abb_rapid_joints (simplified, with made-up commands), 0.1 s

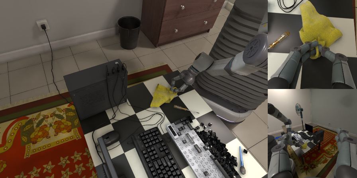R joints 65 12 -15 76 111 -95 32, 650 -38 649, -28 96 -7, 96 29 3, 126, tips 0 -75 146, 12 74 147, -12 74 147. L joints -3 52 -60 95 -20 -66 -128, 265 421 31, 29 49 -82, 87 -50 0, 0, tips 0 20 143, 12 8 143, -12 8 143. Torso joints 166. Camera 170 1085 839, 29 -53 -80, -84 -54 5
T_ROB_R: MoveAbsJ [64.9,12.3,-15.1,75.5,111.5,-95.0,31.8], v10, fine, tool0;
T_ROB_R: g_MoveTo 126.1;
T_ROB_R: Set_thumb [0.0,-74.9,145.6];
T_ROB_R: Set_index [11.5,73.6,146.7];
T_ROB_R: Set_middle [-11.5,73.6,146.7];
T_ROB_L: MoveAbsJ [-3.4,52.0,-60.0,95.0,-19.8,-65.9,-127.5], v10, fine, tool0;
T_ROB_L: g_MoveTo 0.0;
T_ROB_L: Set_thumb [0.0,20.3,143.3];
T_ROB_L: Set_index [11.5,7.7,142.8];
T_ROB_L: Set_middle [-11.5,7.7,142.8];
Set_torso [166.2];

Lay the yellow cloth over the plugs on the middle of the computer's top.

T_ROB_L: g_MoveTo 39.7;
T_ROB_L: Set_thumb [0.0,43.8,146.3];
T_ROB_L: Set_index [11.5,-31.9,149.8];
T_ROB_L: Set_middle [-11.5,-31.5,149.9];
